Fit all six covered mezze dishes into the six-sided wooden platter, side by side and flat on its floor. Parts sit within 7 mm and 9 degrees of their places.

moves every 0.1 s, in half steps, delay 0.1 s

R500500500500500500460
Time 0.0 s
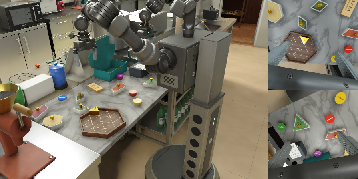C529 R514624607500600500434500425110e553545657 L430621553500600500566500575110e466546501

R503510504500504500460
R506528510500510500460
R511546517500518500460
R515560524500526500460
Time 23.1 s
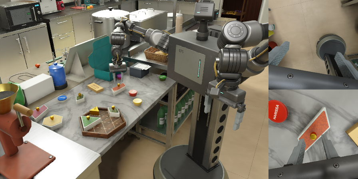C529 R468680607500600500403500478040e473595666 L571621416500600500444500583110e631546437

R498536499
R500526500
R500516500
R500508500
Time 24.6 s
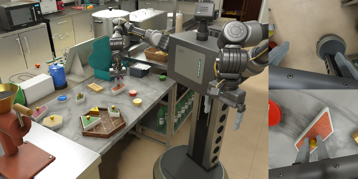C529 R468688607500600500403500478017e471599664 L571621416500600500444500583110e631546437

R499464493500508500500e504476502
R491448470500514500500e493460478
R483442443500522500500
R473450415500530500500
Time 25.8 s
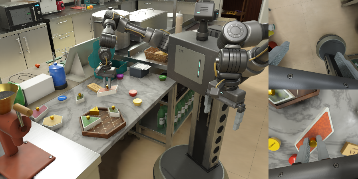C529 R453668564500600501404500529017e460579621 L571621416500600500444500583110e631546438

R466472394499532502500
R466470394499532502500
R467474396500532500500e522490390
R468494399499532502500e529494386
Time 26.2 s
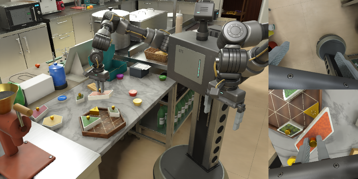C529 R446662541501600500414500550017e461577598 L571621416500600499444500583110e631546437

R470518407499532502500
R478548439499528502500
R489566474500522500500
R495560497500514500500
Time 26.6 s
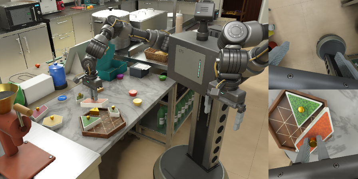C529 R440665522501600501427500568017e466580577 L572622416500600500444500583110e631546437

R498536504
R501516503
R502502501499500502500
hold
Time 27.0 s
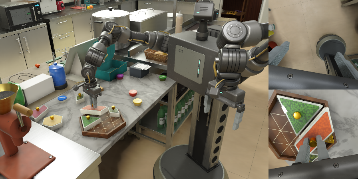C529 R439674522501600500431500573017e464586576 L571621416500600500444500583110e631546437

hold
hold
hold
R500506500
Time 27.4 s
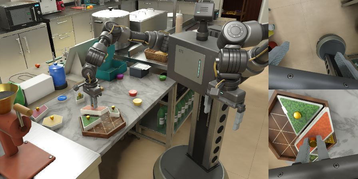C529 R440674522500600500431500573017e464586576 L571621416500600500444500583110e631546437

R500516500
R502526501
R499530502
R499532502
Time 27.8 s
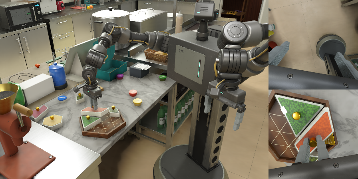C529 R440677522500600500431500573017e463588576 L571621416500600500444500583110e631546437

R500530500
R503522499
R500512500
hold
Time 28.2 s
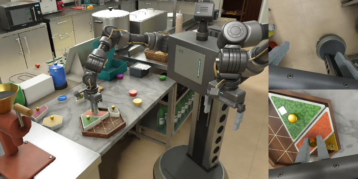C529 R439684522500600500431500573017e462592576 L571621416500600500444500583110e631546437

hold
hold
R502500501500500500523
hold
hold
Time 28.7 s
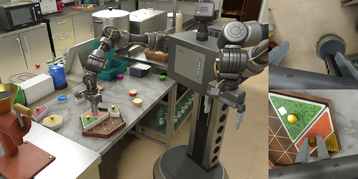C529 R439684522500600500431500573017e462593576 L571621416500600500444500583110e631546437

hold
R500500500
hold
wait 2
R500476500
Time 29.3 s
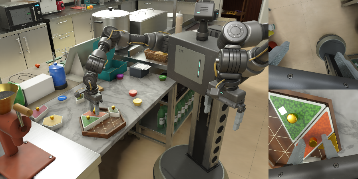C529 R440684522500600500431500573040e462593576 L571621416500600500444500583110e631546437

R498450504500498500500
R492426514500494500500
R483422532500492500500
R463446562500492500500
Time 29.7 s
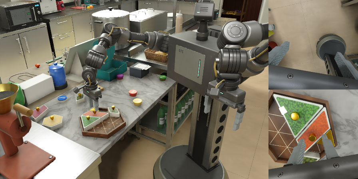C529 R439676523500600500430500571040e463587577 L571621416500600500444500583110e631546437

R447478587501492498500
R438500600501492498500e484490568
R435504601500490500500
R440504600500490500500
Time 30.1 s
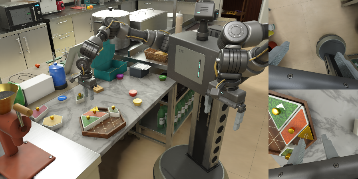C529 R429669539501600500426500567040e461582590 L571621416500600500444500583110e631546437

R440504600499492502500
R439504601500492500500e488518561
R438508600502492501500
R444518588502492501500
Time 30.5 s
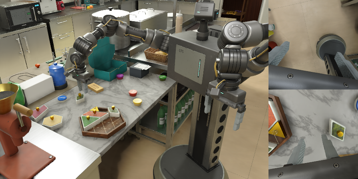C529 R417670560500600500422501562040e458583603 L572621416500600500444500583110e631546437

R454528573502492501500e489532533
R473536547
R488536523500498500500
R496524507
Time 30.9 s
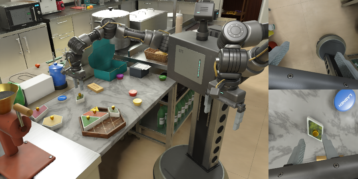C529 R408674574500600500419500558040e456589610 L571621416500600500444500583110e631546437

hold
hold
hold
hold
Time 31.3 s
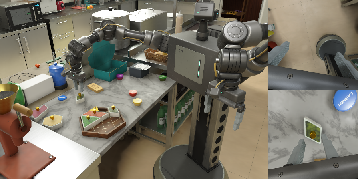C529 R407678576500600500418500558040e456591611 L571621416500600500444500583110e631546437

R498516499
R499534497
R501542498
R500538500e494530506
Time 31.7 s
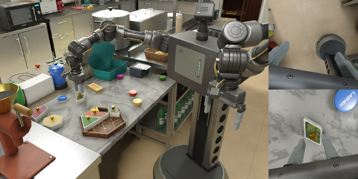C529 R407681576500600500418500558040e455593610 L571621416500600500444500583110e631546437

R500528500e495526504
R499518502e497518505
hold
hold
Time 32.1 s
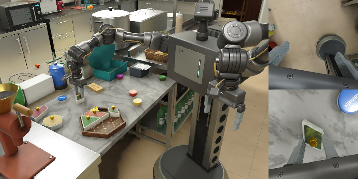C529 R407687576500600500418500558040e454598610 L571621416500600500444500583110e631546437

hold
R500500500500500500460
R500502500
hold
hold
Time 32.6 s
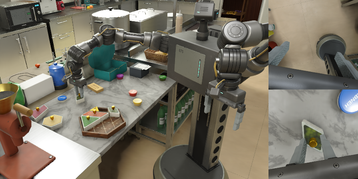C529 R407688576500600500418500558026e454598611 L571621416500600500444500583110e631546437

hold
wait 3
R500484500500496500500
R503468499500490500500
R513454489500480500500
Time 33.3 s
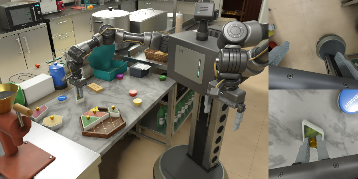C529 R407687576500600500418500557017e454598611 L571621416500600500444500583110e631546437

R523448478500472500500
R537452465500468500500
R547460455500464500500
R551466450500464500500
